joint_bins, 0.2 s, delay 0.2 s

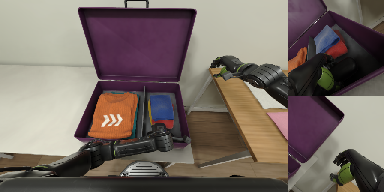R joints 33 75 -32 111 42 -39 40, 553 -373 306, 47 3 -88, 88 8 47, 34, tips 15 22 125, 21 71 125, 4 71 125, -12 72 122, -27 73 109. L joints 25 2 -78 101 -6 -97 76, 303 -98 31, -10 0 -100, -99 4 10, 56, tips 15 -10 124, 21 -81 125, 4 -81 125, -13 -81 121, -27 -78 109. Torso joints 473. Base. Head 0 52. Camera 96 -3 674, 62 0 -79, 0 -100 0

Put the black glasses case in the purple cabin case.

128 128 128 128 128 128 128 91 128 128 128 128 128 128 128 128 128 128 128 128 128 128 128 128 128 129 128 130 128 127 109 128 128 128 128 128 128 128 128 128 128 128 128 128 128 128 128 128 128 128 128 128
